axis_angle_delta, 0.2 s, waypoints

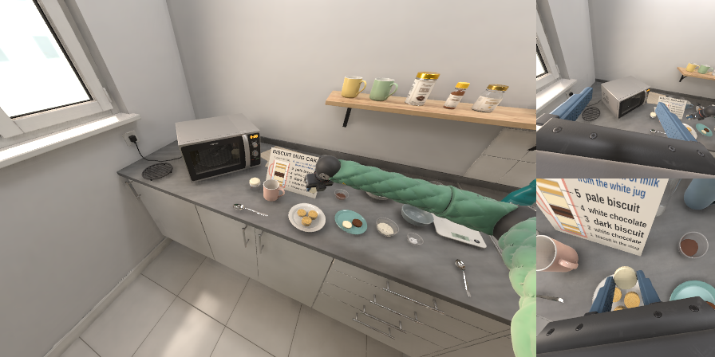R 771 -227 1038, 46 1 -89, 8 -100 3, 39. L 515 562 1587, 93 -30 -20, -32 -94 -12, 110. Base. Head -1 38. Camera 147 0 1593, 78 -2 -62, -2 -100 0

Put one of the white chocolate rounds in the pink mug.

right position: 2.0 4.9 1.2; rotation: 0.97 0.01 0.25 2.0; gripper: 3.7
left position: 0.0 0.0 0.0; rotation: 0.50 -0.82 -0.27 0.1
base: 0.0 0.0 0.0
head: 0.2 -0.1
